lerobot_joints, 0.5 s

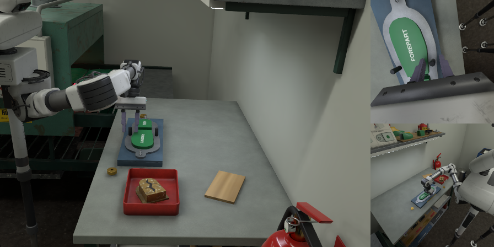R joints 45 109 -80 130 109 -103 -4, 564 70 58, 0 -31 -95, -100 0 0, 34. Torso joints 526. Base. Camera 685 -1203 607, 6 92 -38, 100 -4 5
{"j1.pos": 45.3, "j2.pos": 108.7, "j3.pos": -80.2, "j4.pos": 130.1, "j5.pos": 109.1, "j6.pos": -103.5, "j7.pos": -4.5, "grip.pos": 31, "t1.pos": 525.7, "forward.pos": 0.0, "left.pos": 0.0, "turn_left.pos": 0.0}

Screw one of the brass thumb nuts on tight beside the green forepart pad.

{"j1.pos": 46.0, "j2.pos": 109.6, "j3.pos": -74.8, "j4.pos": 128.8, "j5.pos": 112.2, "j6.pos": -106.0, "j7.pos": -7.9, "grip.pos": 44, "t1.pos": 525.7, "forward.pos": -0.1, "left.pos": -0.2, "turn_left.pos": 0.0}
